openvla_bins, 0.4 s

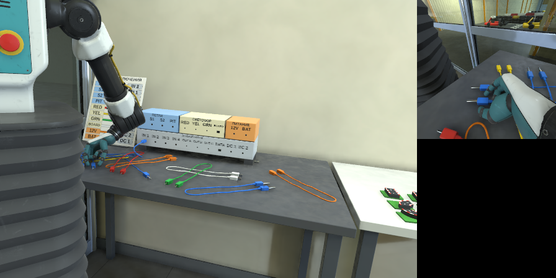R -453 95 1154, 2 91 -42, -99 -3 -12, 16, tips 15 25 124, 15 69 126, 7 43 74, -10 41 66, -21 39 60. Base. Camera 395, 6 -97 -23

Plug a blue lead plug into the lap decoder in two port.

128 128 128 128 128 128 22 129 132 128 128 124 128 128 128 128 128 128 128 128 128 128 128 128 128
